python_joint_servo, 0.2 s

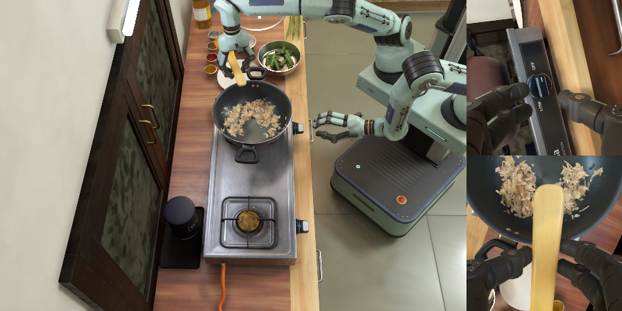R joints -14 48 -82 67 10 105 -60, 608 -520 1035, 6 12 -99, 89 -45 0, 28, tips 0 -24 176, 15 26 178, -15 26 178. L joints -39 65 -10 135 9 -93 11, 470 -202 831, 53 -80 -29, -5 31 -95, 34, tips 0 29 177, 15 -28 178, -15 -27 178. Torso joints 449. Camera 1370 408 2325, -32 -43 -84, -73 68 -6
right.servo_j([-0.245, 0.830, -1.423, 1.163, 0.167, 1.840, -1.052])
right.gripper.move(0.028)
right.move_thumb(0.000, -0.024, 0.176)
right.move_index(0.015, 0.026, 0.178)
right.move_middle(-0.015, 0.026, 0.178)
left.servo_j([-0.684, 1.130, -0.178, 2.356, 0.154, -1.626, 0.185])
left.gripper.move(0.034)
left.move_thumb(0.000, 0.029, 0.177)
left.move_index(0.015, -0.028, 0.178)
left.move_middle(-0.015, -0.027, 0.178)
torso.move(0.449)

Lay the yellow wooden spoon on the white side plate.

right.servo_j([-0.122, 0.880, -1.455, 1.112, 0.273, 1.807, -0.928])
right.gripper.move(0.013)
right.move_thumb(0.000, 0.000, 0.166)
right.move_index(0.015, 0.005, 0.171)
right.move_middle(-0.015, 0.005, 0.171)
left.servo_j([-0.684, 1.131, -0.178, 2.354, 0.153, -1.626, 0.185])
left.move_index(0.015, -0.029, 0.178)
